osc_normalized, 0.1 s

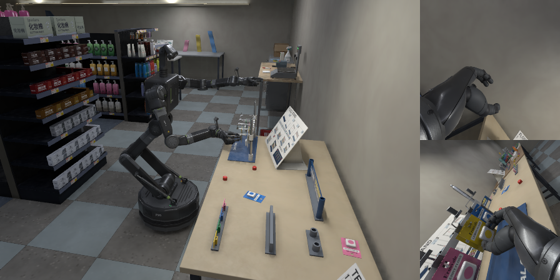R 602 -246 100, 100 -3 5, -3 -100 -2, 35, tips 14 20 124, 23 70 125, 6 71 125, -10 43 56, -22 41 51. L 687 350 348, 72 -69 5, -69 -72 0, 53, tips 15 -12 124, 24 -81 125, 6 -81 125, -10 -40 66, -21 -39 59. Base. Camera 740 -1984 827, -17 90 -40, 98 19 1

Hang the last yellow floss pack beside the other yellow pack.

[0.024, 0.005, -0.006, 0.000, 0.000, 0.000, 0.58, 0.000, 0.000, 0.000, 0.000, 0.000, 0.000, 0.000, 0.000, 0.000, 0.000, 0.000, 0.000, 0.000, 0.000, 0.000, 0.000, 0.000, 0.000, 0.000, 0.000, 0.000, -0.12, 0.000, 0.000, 0.000, 0.000, 0.000, 0.000, 0.000, 0.000, 0.000, 0.000, 0.000, 0.000, 0.000, 0.000, 0.000, 0.000, 0.000, 0.000]
